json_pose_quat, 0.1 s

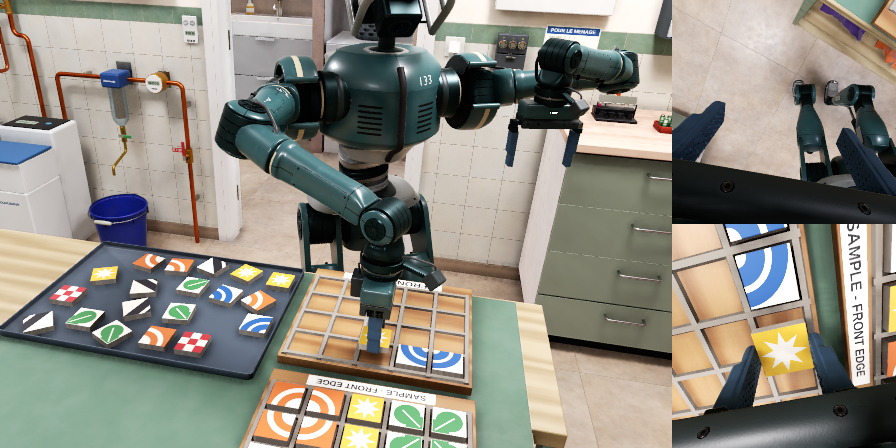R 564 -183 61, 0 -1 -100, 89 -46 0, 47. L 320 242 244, 0 1 -100, -22 -98 0, 110. Base. Camera 1247 -456 640, -85 25 -46, 26 96 3
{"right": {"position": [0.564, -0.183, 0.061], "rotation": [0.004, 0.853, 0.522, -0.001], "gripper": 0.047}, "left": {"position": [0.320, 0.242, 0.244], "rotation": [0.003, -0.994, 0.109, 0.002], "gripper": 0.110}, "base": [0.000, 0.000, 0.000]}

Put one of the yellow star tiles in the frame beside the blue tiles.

{"right": {"position": [0.565, -0.182, 0.061], "rotation": [0.004, 0.853, 0.521, 0.001], "gripper": 0.038}, "left": {"position": [0.319, 0.241, 0.245]}}
